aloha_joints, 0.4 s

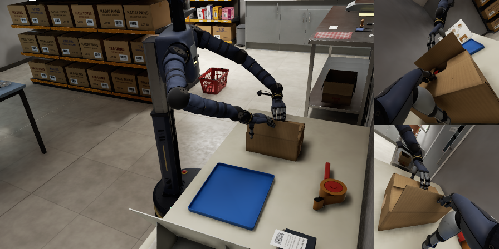R joints 57 74 -91 109 60 -7 10, 492 -261 944, 24 20 -95, 74 60 31, 96, tips 15 -12 123, 21 104 125, 4 106 125, -13 107 122, -28 104 103. L joints 60 15 -95 49 -23 42 76, 570 -46 875, 3 -46 -89, -6 88 -46, 96, tips 15 12 123, 21 -100 126, 4 -106 125, -13 -107 122, -28 -104 102. Torso joints 810. Base. Camera 503 -1657 1786, -24 84 -49, 97 22 -9
[1.049, 0.270, -1.650, 0.862, -0.409, 0.736, 1.331, 1.00, 0.015, 0.012, 0.123, 0.021, -0.100, 0.126, 0.004, -0.106, 0.125, -0.013, -0.107, 0.122, -0.028, -0.104, 0.102, 0.991, 1.289, -1.596, 1.906, 1.042, -0.128, 0.169, 1.00, 0.015, -0.012, 0.123, 0.021, 0.104, 0.125, 0.004, 0.106, 0.125, -0.013, 0.107, 0.122, -0.028, 0.104, 0.103, 0.810, 0.000, 0.000, 0.000]

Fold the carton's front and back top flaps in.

[1.048, 0.266, -1.654, 0.848, -0.412, 0.741, 1.331, 1.00, 0.015, 0.012, 0.123, 0.021, -0.092, 0.127, 0.004, -0.107, 0.125, -0.013, -0.107, 0.122, -0.028, -0.104, 0.103, 0.656, 1.092, -1.262, 1.832, 0.604, -0.206, 0.473, 1.00, 0.015, -0.012, 0.123, 0.021, 0.106, 0.124, 0.004, 0.106, 0.125, -0.013, 0.107, 0.122, -0.028, 0.105, 0.102, 0.810, 0.000, 0.000, 0.000]
